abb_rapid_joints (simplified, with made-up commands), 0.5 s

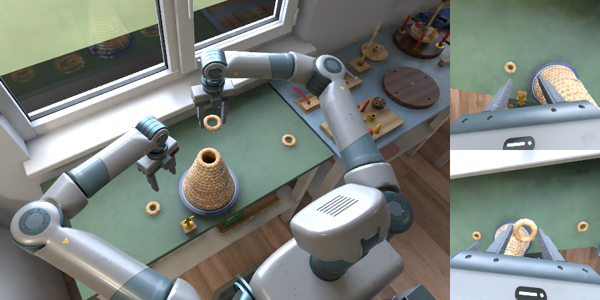R joints 99 24 -85 90 -82 98 -98, 636 -86 232, 0 0 -100, -26 -97 0, 67. L joints 99 36 -95 110 -83 87 -86, 560 146 159, 0 0 -100, 34 -94 0, 71. Torso joints 608. Base. Camera 31 286 1131, 45 -32 -83, -53 -85 4
T_ROB_R: MoveAbsJ [99.0,23.5,-85.1,89.6,-82.1,98.1,-97.9], v10, fine, tool0;
T_ROB_R: g_MoveTo 66.6;
T_ROB_L: MoveAbsJ [99.2,35.5,-95.1,110.3,-82.9,87.5,-85.8], v10, fine, tool0;
T_ROB_L: g_MoveTo 70.5;
Set_torso [608.5];
Set_base [0.0,0.0,0.0];

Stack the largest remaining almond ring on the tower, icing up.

T_ROB_R: MoveAbsJ [103.7,18.3,-81.4,101.3,-74.5,99.6,-79.5], v300, fine, tool0;
T_ROB_R: g_MoveTo 63.7;
T_ROB_L: MoveAbsJ [91.9,43.6,-100.3,113.6,-92.9,81.2,-90.0], v300, fine, tool0;
T_ROB_L: g_MoveTo 65.7;
Set_base [0.0,-0.1,0.0];
